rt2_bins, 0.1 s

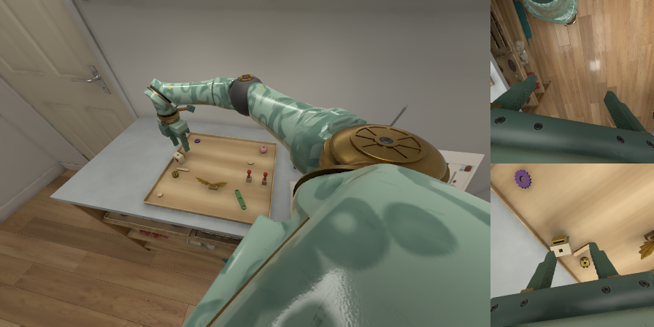R 611 -322 106, -1 -1 -100, -100 -3 1, 54. L 351 264 325, 0 0 -100, 0 100 0, 110. Base. Head -55 48. Camera 113 -64 550, 38 -55 -74, -82 -57 0

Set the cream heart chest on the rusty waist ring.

0 128 128 128 128 128 128 130 128 128 128 128 128 128 0 135 131 128 128 128
